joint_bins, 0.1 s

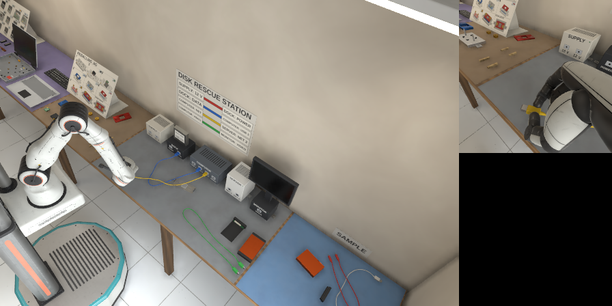R joints 31 31 134 -90 -59 75, 417 13 34, -22 43 -87, 85 53 5, 1, tips 25 50 154, 26 81 156, 9 64 89, -14 61 79, -31 60 72. Torso joints 564. Base. Camera -63 -1170 1550, 53 43 -73, 71 -69 11

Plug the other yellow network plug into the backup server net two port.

134 123 129 130 120 135 1 128 130 126 128 126 126 128 128 128 128 128 128 128 128 128 128 128 128 128
